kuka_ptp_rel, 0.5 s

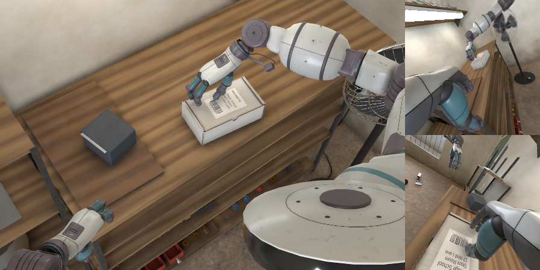R joints 59 67 -54 91 116 -58 -66, 649 -373 960, 6 16 -98, 32 93 17, 44, tips 21 29 152, 30 93 155, 6 94 154. L joints 97 74 -108 130 83 -22 -13, 490 154 1002, 12 -23 -96, -41 88 -26, 76, tips 21 -10 153, 30 -106 155, 6 -106 155. Torso joints 539. Base. Camera 26 310 2158, 37 -40 -84, -68 -74 5

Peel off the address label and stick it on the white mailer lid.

R: PTP_REL {A1 0.60, A2 0.45, A3 0.46, A4 0.67, A5 -0.03, A6 -0.67, A7 0.94}
R: GRIP(70.1)
R: SET_thumb({thumb_x 0.7, thumb_y -10.3, thumb_z -0.6})
R: SET_index({index_x 0.0, index_y 3.6, index_z 0.1})
R: SET_middle({middle_x 0.0, middle_y 3.4, middle_z 0.0})
L: PTP_REL {A1 0.03, A2 0.07, A3 0.02, A4 0.11, A5 -0.14, A6 -0.02, A7 0.12}
L: GRIP(75.3)
